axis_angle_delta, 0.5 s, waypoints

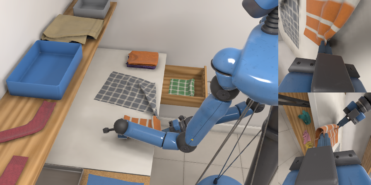R 402 154 788, 67 59 -45, 34 30 89, 3. L 567 253 788, 37 -53 -76, -44 63 -64, 4. Base. Camera -314 1234 2083, 49 -62 -62, -77 -64 2

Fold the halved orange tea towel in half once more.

right position: 0.1 0.8 0.1; rotation: -0.80 -0.20 0.56 0.1; gripper: 0.0
left position: 0.2 0.8 0.0; rotation: -0.02 0.03 1.00 0.5; gripper: 0.0
base: 0.0 0.0 0.0
